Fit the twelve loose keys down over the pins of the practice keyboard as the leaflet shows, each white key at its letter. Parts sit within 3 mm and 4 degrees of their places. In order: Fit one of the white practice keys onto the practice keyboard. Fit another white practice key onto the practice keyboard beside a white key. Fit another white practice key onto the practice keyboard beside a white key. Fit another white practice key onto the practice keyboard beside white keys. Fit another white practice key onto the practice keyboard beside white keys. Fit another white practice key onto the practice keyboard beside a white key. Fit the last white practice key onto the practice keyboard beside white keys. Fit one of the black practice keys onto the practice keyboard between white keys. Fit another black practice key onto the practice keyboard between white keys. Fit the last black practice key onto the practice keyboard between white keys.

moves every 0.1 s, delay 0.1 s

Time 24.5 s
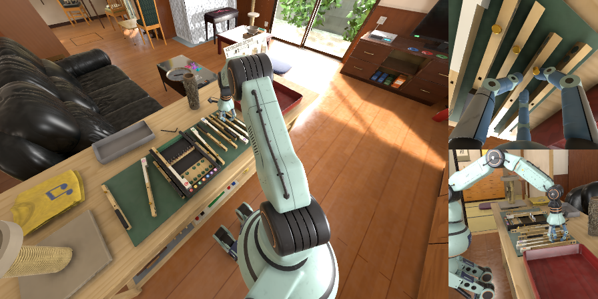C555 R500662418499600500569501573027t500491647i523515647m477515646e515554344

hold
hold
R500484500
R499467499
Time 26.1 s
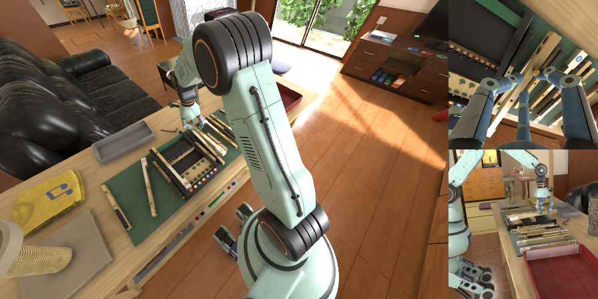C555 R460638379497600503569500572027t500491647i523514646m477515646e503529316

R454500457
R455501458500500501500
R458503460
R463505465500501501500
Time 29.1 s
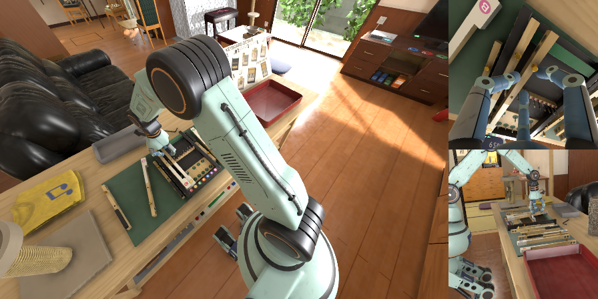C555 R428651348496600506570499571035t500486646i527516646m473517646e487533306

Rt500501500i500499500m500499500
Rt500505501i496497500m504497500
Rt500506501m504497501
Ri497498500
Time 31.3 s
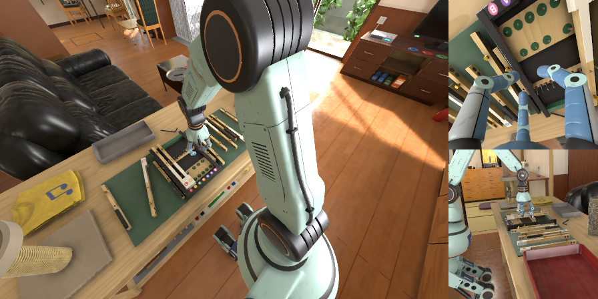C555 R473644350499600498401499512040t500485647i529517646m470517647e509518303

R539506501501447499500
R538512501501452499500
R526518500501467499500
R511520500501485499500
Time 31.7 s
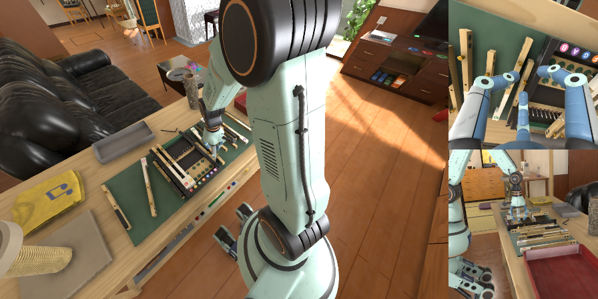C555 R489648350500600499419499442040t500485647i529517646m470517647e514516302

R504514500501494499500
hold
R500500500
hold
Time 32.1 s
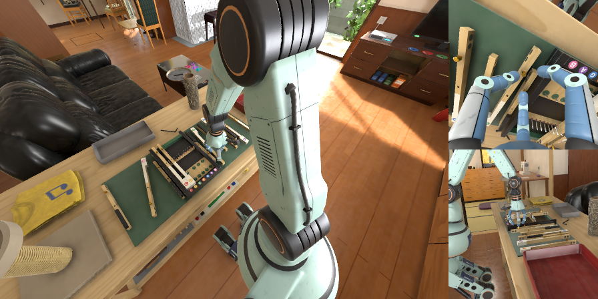C555 R491652350500600500424500435040t500485647i529517646m470517647e513518305

Rt500498500i491495500m508495500
Ri490494502m511494501
Ri490494501m511494500
Ri491495500m510495499
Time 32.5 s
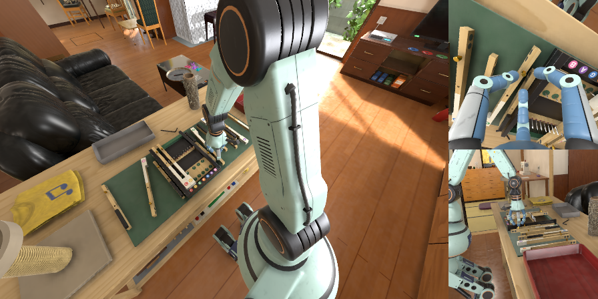C555 R491652350500600500424500435030t500483647i523513647m477513648e513518305

hold
hold
hold
hold
hold
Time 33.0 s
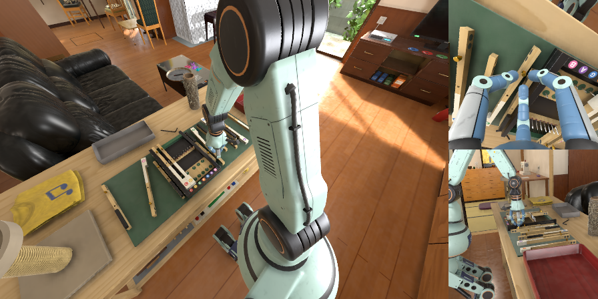C555 R491652350500600500424500435019t500483647i515509647m485509646e513518305

hold
R499507500499501500500
R499513500
R499514501
R500511500
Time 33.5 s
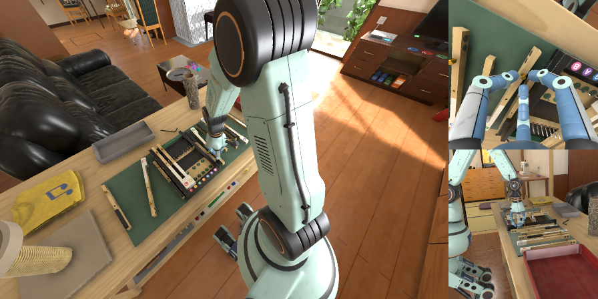C555 R491656350501600499424500435019t500483647i515509647m485509646e512519307

hold
R500501500
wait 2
Rt500509500i492495500m508495500
hold
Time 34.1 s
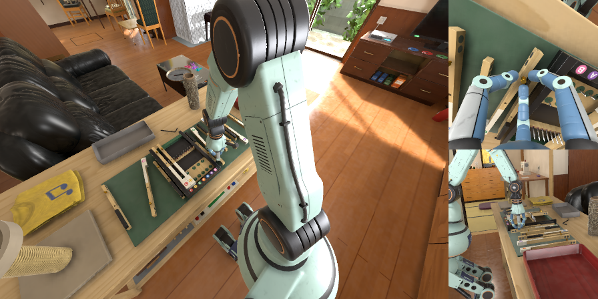C555 R491658350501600499424500435019t500483647i515509647m485509646e511521309

Rt500508500
Rt500504500i492495499
Rt500506499i490494497m504497499
Rt500508497i487493495m505496498
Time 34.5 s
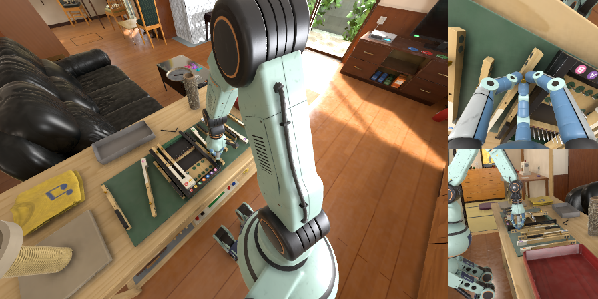C555 R491658350501600499424500435006t500489648i510506648m491505647e511521309

Rt500511495i486492492m508495497
Rt500512494i485491491m510494496
Rt500513492i487492491m512494494
Rt500514490i489492492m513493492
hold
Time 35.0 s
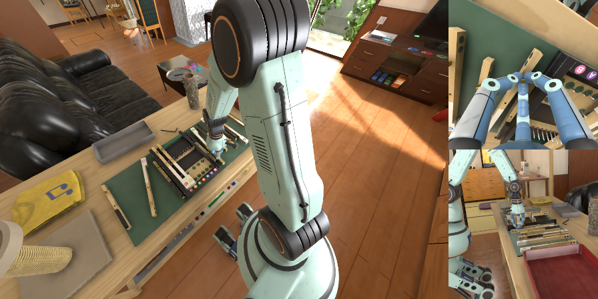C555 R491658350501600499424500435004t500490648i508505649m491505648e511521309

hold
R502499502500498501500
R505497504500497501500
R505499505500497500500
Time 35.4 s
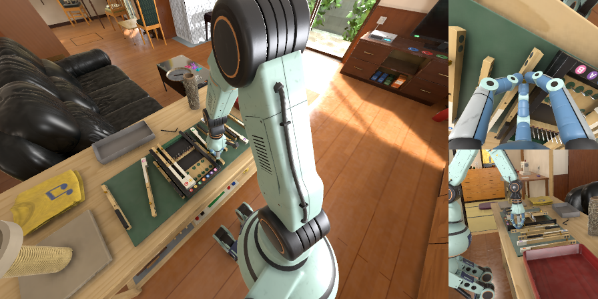C555 R491658351500600499425499434003t500492646i509505648m492505648e511521309

R504502504500497500500
R503502502501498500500
hold
R500501500500500500500
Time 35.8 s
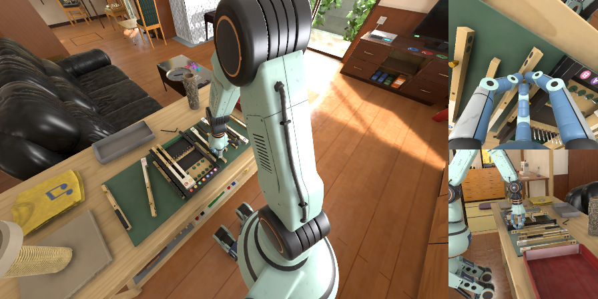C555 R493658352500600499427499431003t500492646i509506648m492505648e512521310

hold
Rt500493500i509505501m490506501
Rt500488499i509505499m491505499
Rt500488498
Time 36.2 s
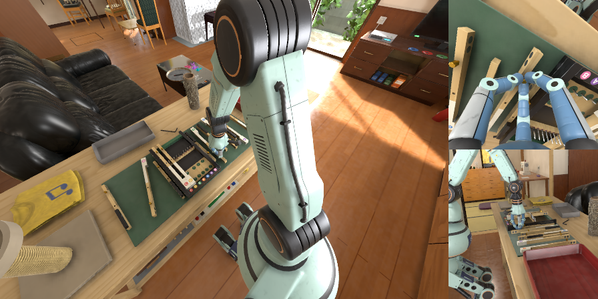C555 R493658352500600499427499431005t500491645i510506648m491506647e512521310

Rt500492500i508505499m491505499
Rt500501501i511506500m489506500
Rt500504502i512507500m488506500
Rm491505500
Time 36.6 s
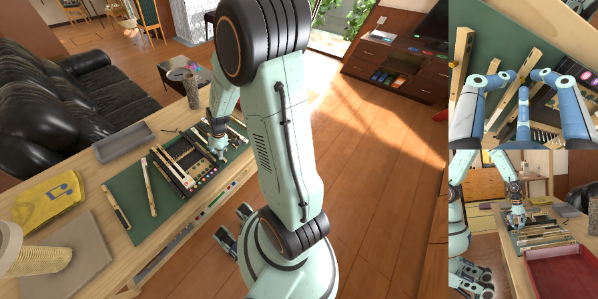C555 R493658352500600499427499431029t500480645i520512647m480512646e511521310

Rt500503501i505503500
Rm497501500
hold
Rm499500500
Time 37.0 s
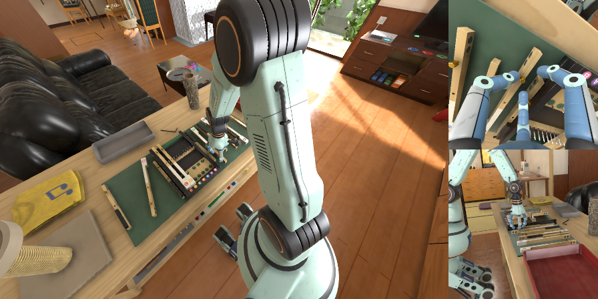C555 R493658352500600499427499431039t500485647i529517647m471517647e512521310

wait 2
R496487505
R491478511500500499500
R490489513
R491506512500500499500
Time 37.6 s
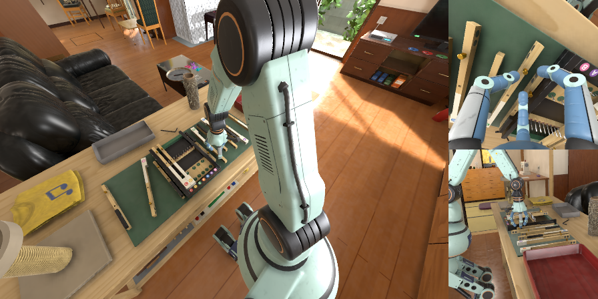C555 R491653355500600499427500431039t500485647i529517647m471517647e512520308

R494508508
R497503502
R500500499500500500500
hold
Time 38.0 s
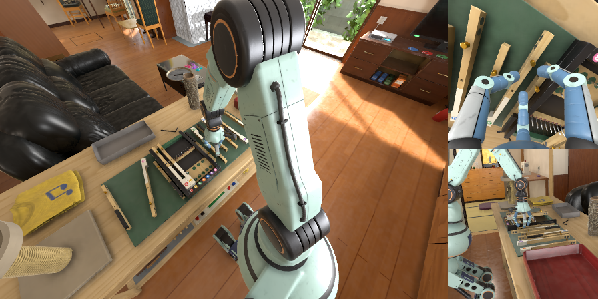C555 R488655358501600499427500431039t500485647i529517647m471517647e510522311

R500502500
R500507501
R500513501499500501500
R500515501
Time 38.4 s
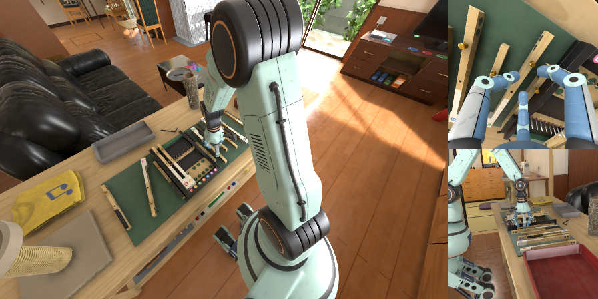C555 R489655358501600499427500431039t500485647i529517647m471517647e510523312

R500512501
R500507500
hold
hold
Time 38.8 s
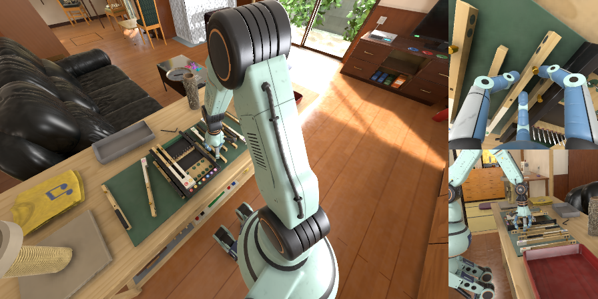C555 R489661358501600498427499431039t500485647i529517647m471517647e508526315

hold
Rt500507500i494496500m506497500
hold
Rm506497500
Rt500507499i496497499m504497500
